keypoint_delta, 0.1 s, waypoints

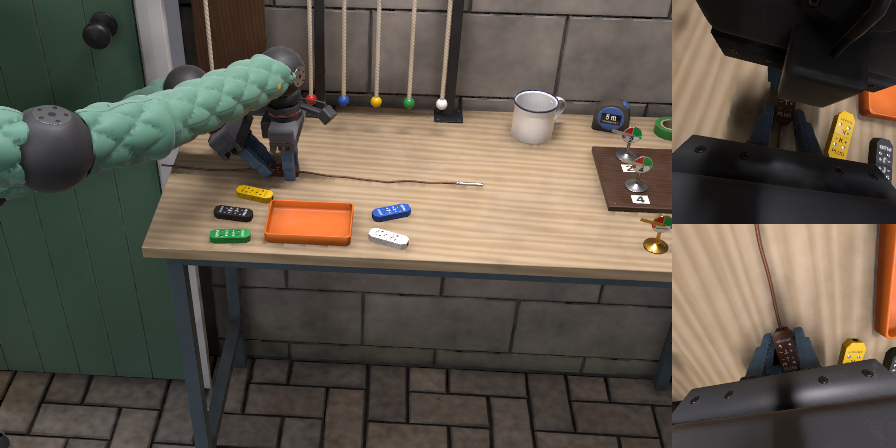R -86 962 1395, 6 100 0, -12 1 -99, 29. L -133 957 1402, 66 75 -7, -11 1 -99, 27. Camera 975, 0 62 79, 100 0 0

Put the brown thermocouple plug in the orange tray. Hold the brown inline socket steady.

R499500500498500471505499528 L499501499506497527500498473
